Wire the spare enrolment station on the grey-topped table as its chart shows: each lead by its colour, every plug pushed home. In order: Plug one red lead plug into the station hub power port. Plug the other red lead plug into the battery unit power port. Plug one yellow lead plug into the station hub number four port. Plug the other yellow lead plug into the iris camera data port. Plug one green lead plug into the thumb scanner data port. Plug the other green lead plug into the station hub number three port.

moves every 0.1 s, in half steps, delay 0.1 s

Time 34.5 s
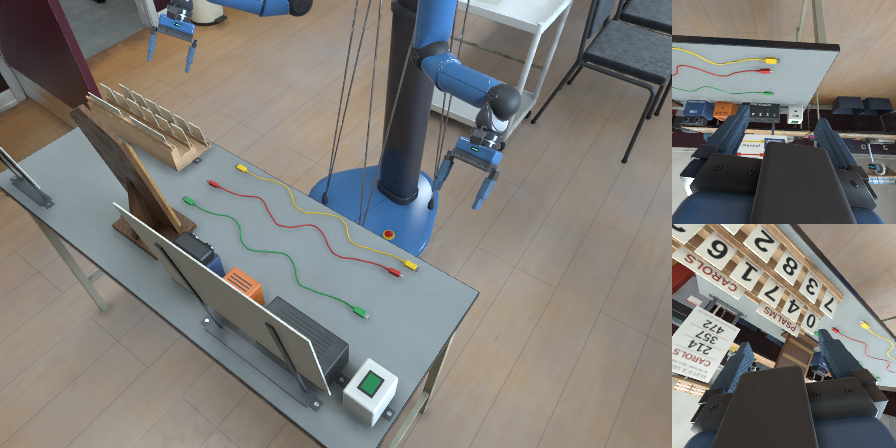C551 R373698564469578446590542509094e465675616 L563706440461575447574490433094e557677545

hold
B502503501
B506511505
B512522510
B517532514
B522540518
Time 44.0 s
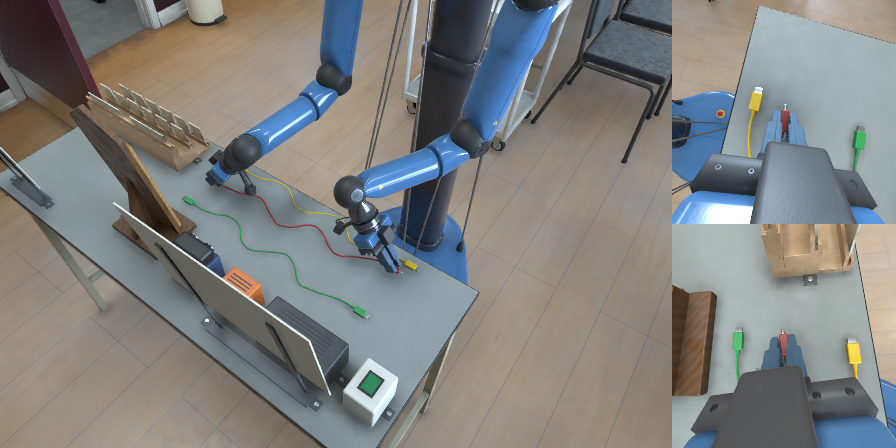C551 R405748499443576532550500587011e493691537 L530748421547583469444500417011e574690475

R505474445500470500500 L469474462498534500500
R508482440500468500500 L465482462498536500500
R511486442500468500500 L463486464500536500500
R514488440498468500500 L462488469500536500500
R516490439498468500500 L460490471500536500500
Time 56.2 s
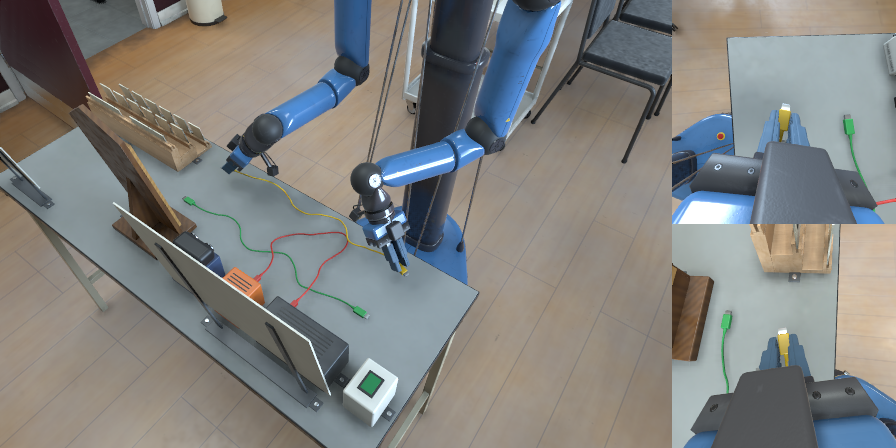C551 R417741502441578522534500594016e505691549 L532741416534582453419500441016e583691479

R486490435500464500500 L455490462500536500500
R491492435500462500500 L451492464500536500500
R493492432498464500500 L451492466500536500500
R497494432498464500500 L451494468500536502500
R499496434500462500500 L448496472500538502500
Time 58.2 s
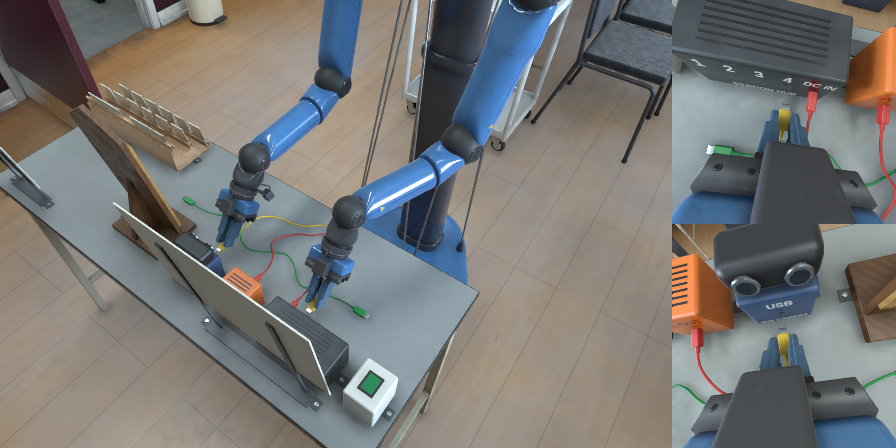C551 R424745438462578450420500560016e492690532 L482745395465581453420500560016e568688467

hold
hold
hold
hold
R492498497 L498498488500500502500
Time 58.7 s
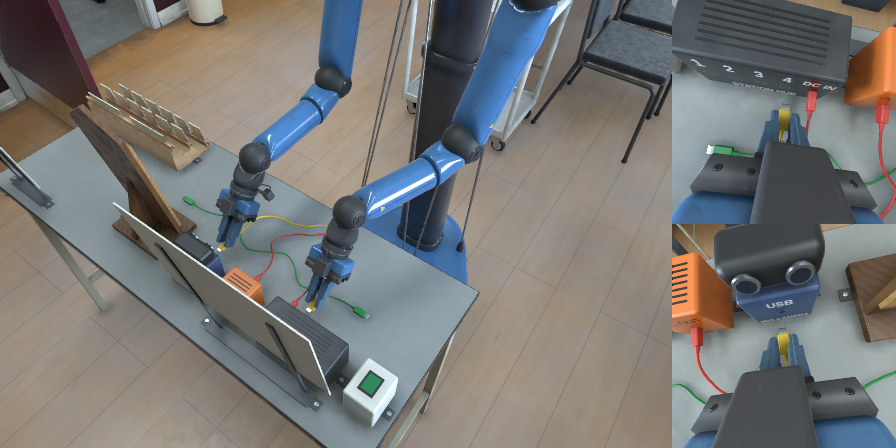C551 R424745438462578449420500560016e493690532 L482745395465581453420500560016e568688467

R485496492498500500500 L495496478
R487496490 L491496479
R491498489 L490498483
R493498489 L492498487
R493500491 L495500491
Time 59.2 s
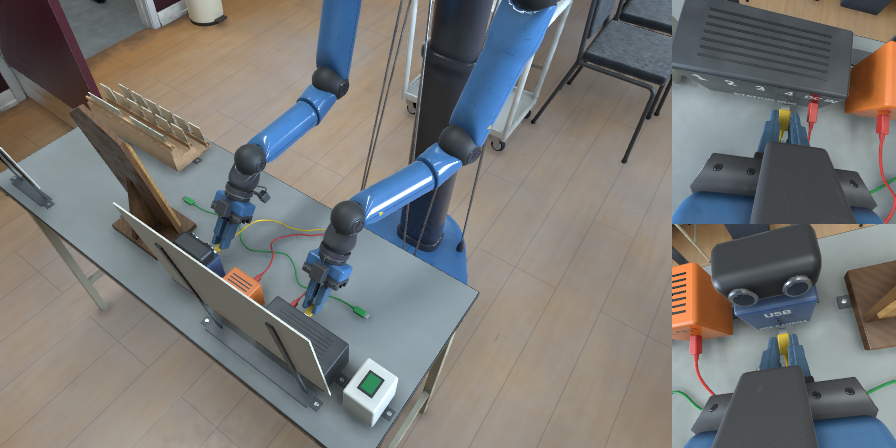C551 R421744436462577449420501560016e491689530 L480744391464581453420500560016e565687465

R495500491 L493498491498500500500
R495498491 L491498489
R493498491 L486500484
R491500489 L483500476
R485500480 L483500478
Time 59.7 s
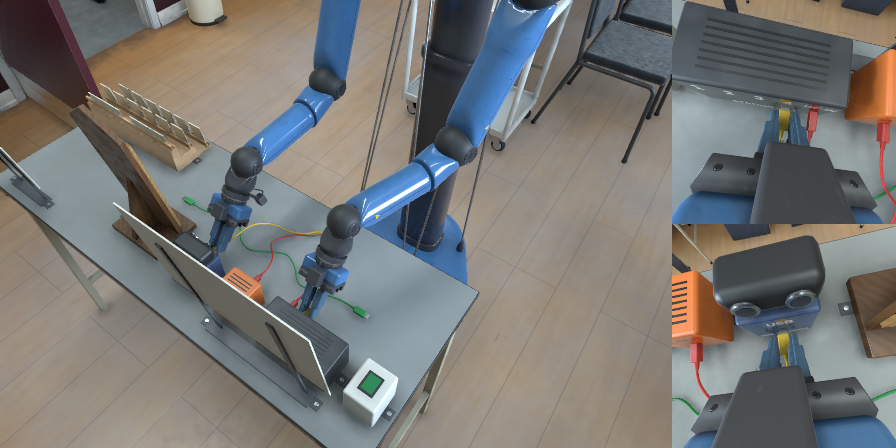C551 R419744434462577449420501560016e488688527 L478744388465581453420500560016e562685462

R480502472
R483502476498500502500
hold
hold
R493500495 L495500495
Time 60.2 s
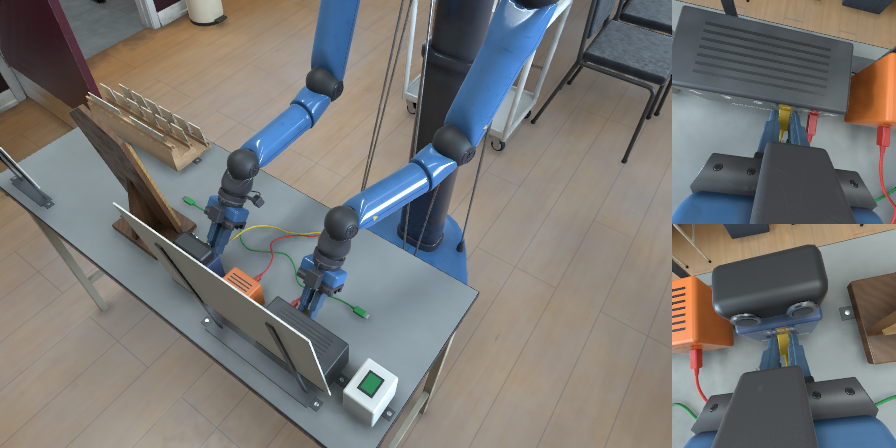C551 R418744432463578450420500560016e486687524 L478745387466582453420500560016e561684461

R500500502 L500500502
R500500502 L502500504
R500500502
hold
hold
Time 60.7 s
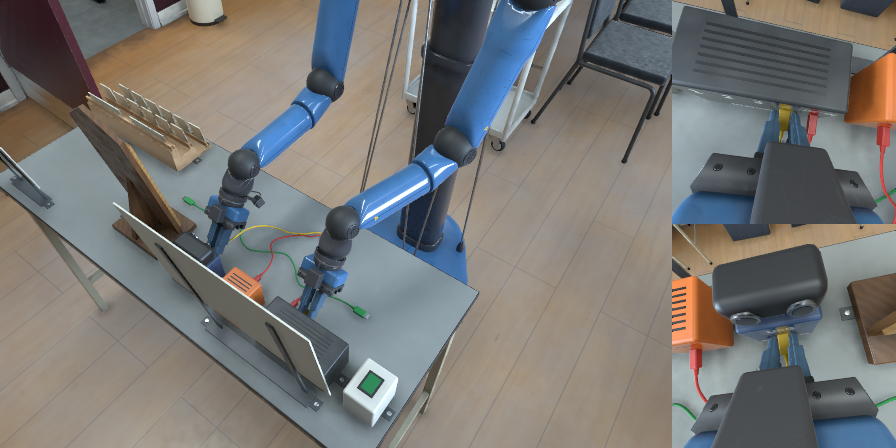C551 R418744432462577449420500560016e488688526 L478745387464580453420500560016e562685462

R498498498 L500500500
R498500496500500500513 L498500498502500500513
hold
L498500498500500500500
hold
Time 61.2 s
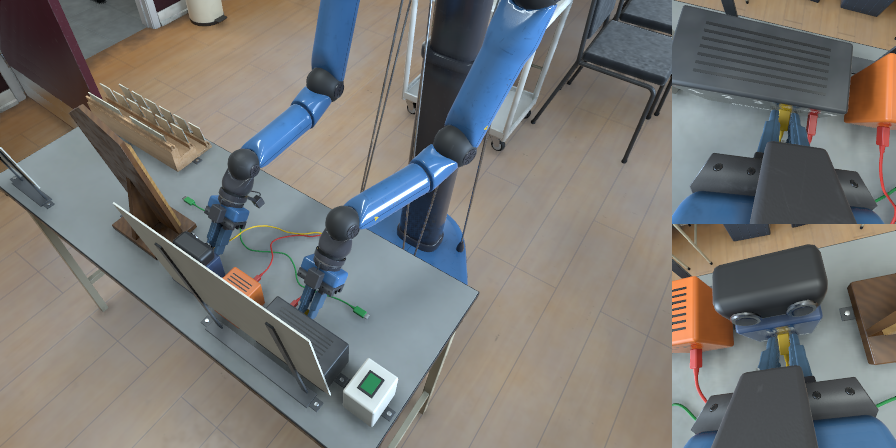C551 R418744432462577449420500560025e487688526 L478745387465581453420500560016e562685462

hold
hold
hold
hold
hold
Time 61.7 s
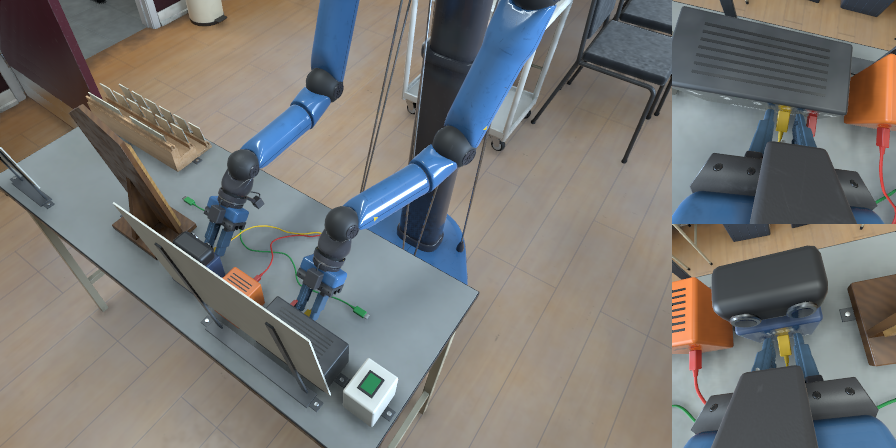C551 R418744432462577449420500560029e487688526 L477745387465581453420500560029e562685462

R500484500 L500484500
R499468504500502500500 L502468500500498500500
R493462523500512500500 L512462498500488500500
R486464544500524502504 L522464497498476500504
R476472549500532502500 L528472494498468500500
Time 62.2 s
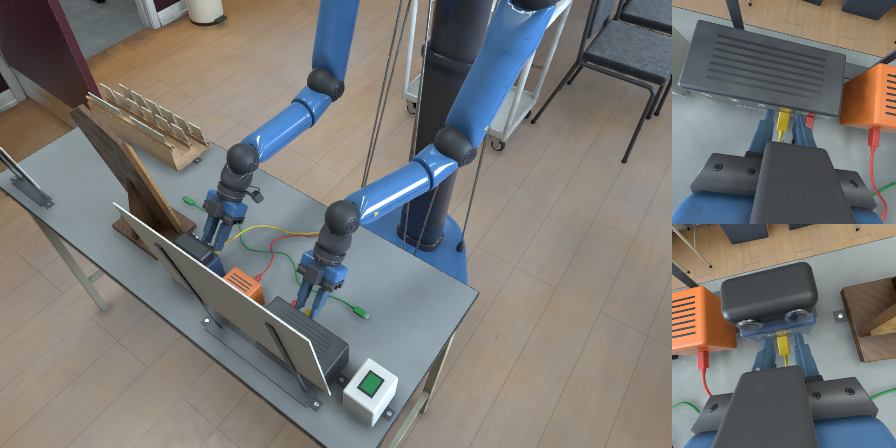C551 R417739434460577450422500563029e488688527 L479739387466581452418500557029e563686463

R466484547500534502500 L527484490500466500500
R461492543500536502500 L527492488500464498500
R461496541500538502500 L527496490500464498500
R463498543500538502500 L527496492498464500500
R467498545500536502500 L528496494498464500500
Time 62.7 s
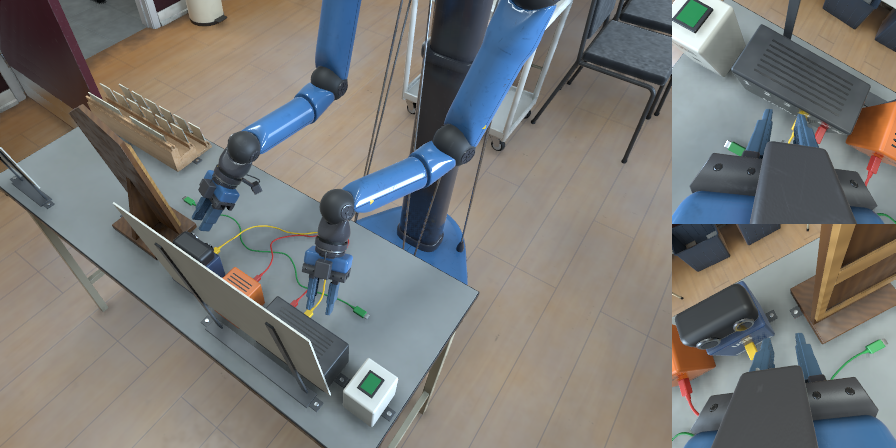C551 R408734447445576466447499585033e490689530 L486735385484580443404500527033e562685463

R470498546500536502500 L528498498500464500500
R472498546500538502500 L529500502500464498500
R473500544500538502500 L529502504500464498500
R477502543500536502500 L527502507500464500500
R480502545500536502500 L527502509498464500500
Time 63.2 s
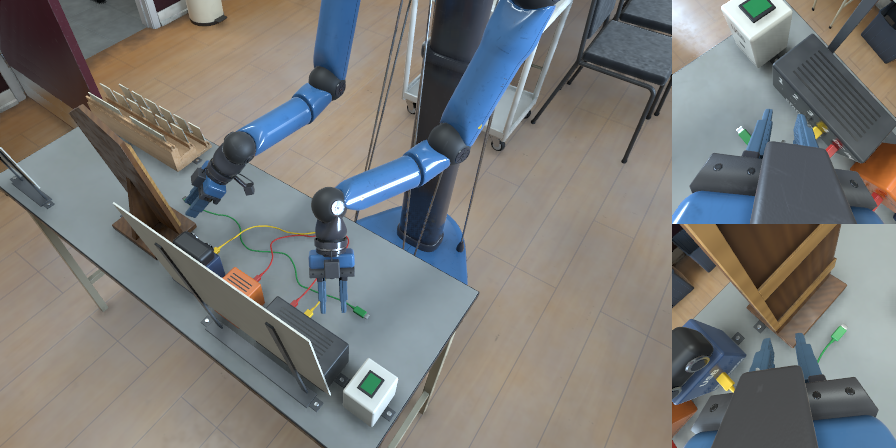C551 R400734460435575488480499598033e488689529 L494735384505580440400501492033e558684462

R482502547500536502500 L526504513498464498500
R486504544502538502500 L526504515500464498500
R489506542502538502500 L524504517500464500500
R491506539501536504500 L523506519500464500500
R493508541500536502500 L521510521500464500500
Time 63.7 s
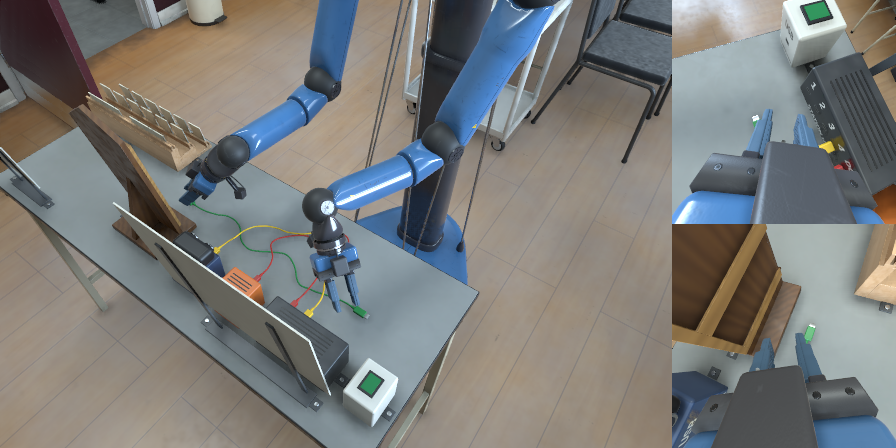C551 R396735471434574509512499599033e486688526 L501735387524579444408501462033e555682461

R495508537500536502500 L517510524500464500500
R498510533500536502500 L516510526500464498500
R500514528500536502500 L511512525500464498500
R497516521500534502500 L509516523500468500500
R495520507500526500500 L504520516500476500500
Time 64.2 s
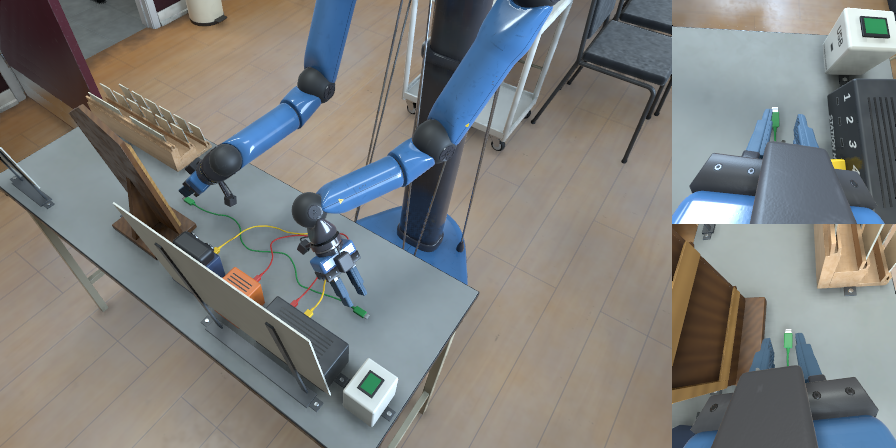C551 R394738481439573532546499589033e481686522 L506738394542579455426501432033e549679459

R492518497500516500500 L499520508500482500500
R494510497500508500500 L498512502
hold
R502500500
hold
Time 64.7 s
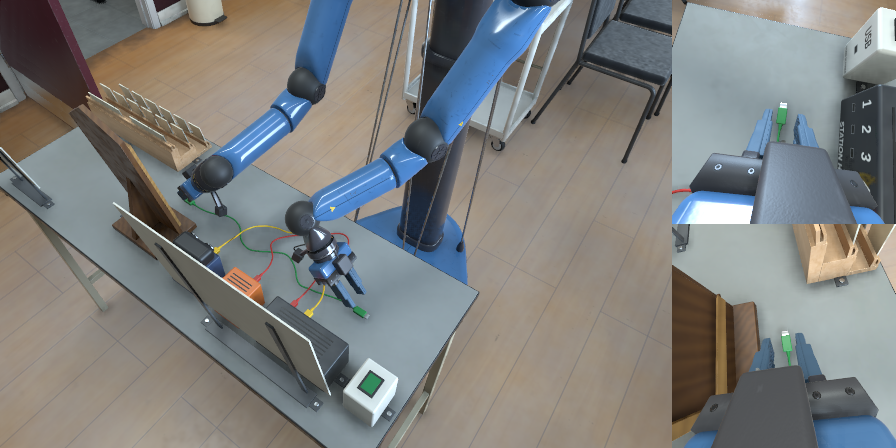C551 R393742482445572543561499579033e476682516 L506743397549579463439500421033e545676457

hold
hold
hold
hold
R493514507 L507512495500498500500
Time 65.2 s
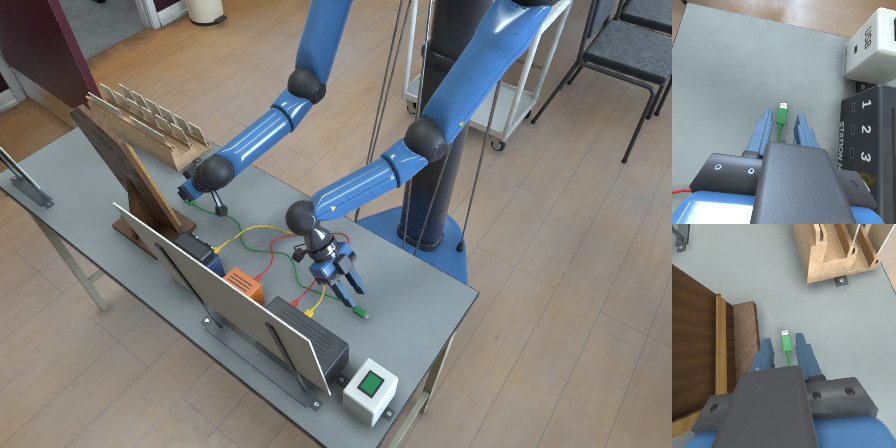C551 R393742482445572542561499579033e476682516 L506743397549579463439500421033e545676457

R485528510 L515526490
R489534507 L511534493
R494536503 L504538498
R500532500 L502532500
R500522500 L500522500
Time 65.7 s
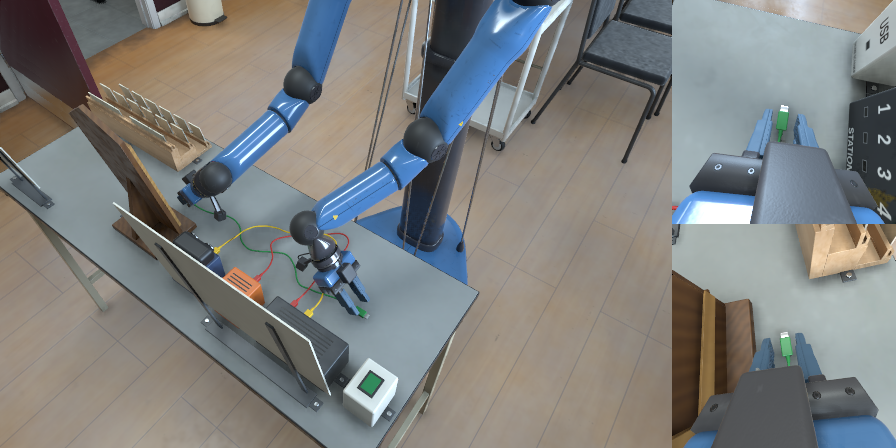C551 R390750484445572543561499579033e473681514 L508750395550579463440501420033e543674455

R502510500 L500510500
hold
hold
R500500502500498500467 L500500500500498500467
hold
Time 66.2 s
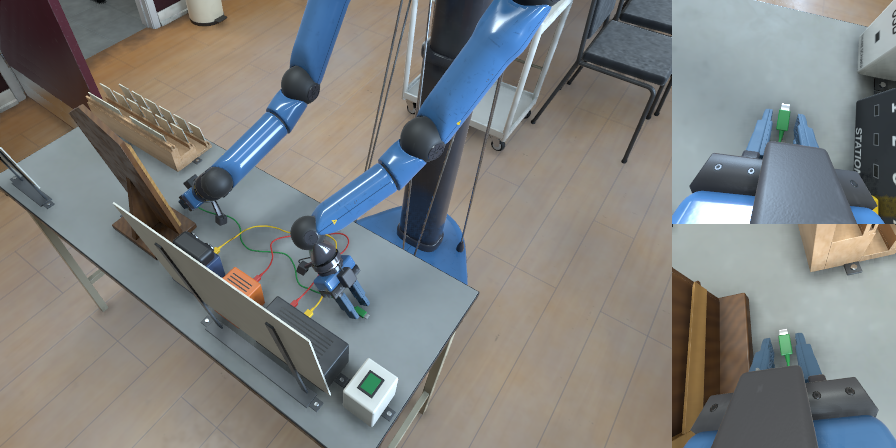C551 R390753484445572542561499579033e473680513 L508753395549579463440500420033e542673454

hold
hold
hold
hold
hold
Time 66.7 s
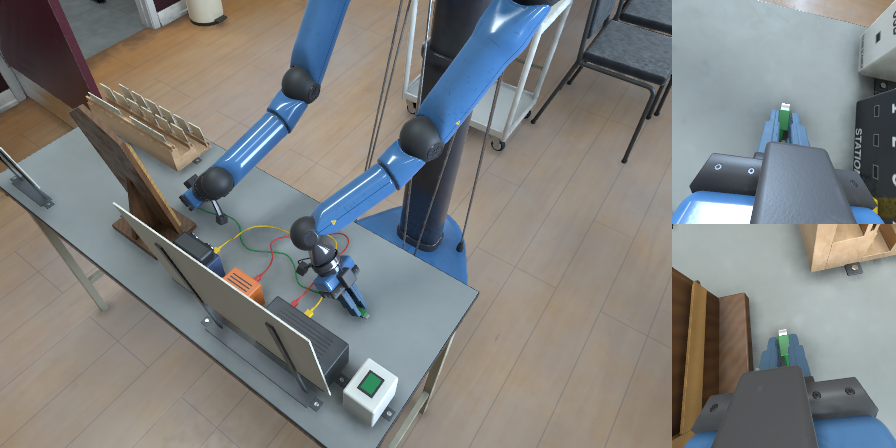C551 R390753484445572542560499580016e473680514 L508753395550579464441500420016e541672453

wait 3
R500486500 L500486500
R502470498 L502472498500502500500
R510448485500494500500 L508460487500510500500
R520434469500484502500 L517456474500520500500
R534438451500476502500 L521464463498526500500
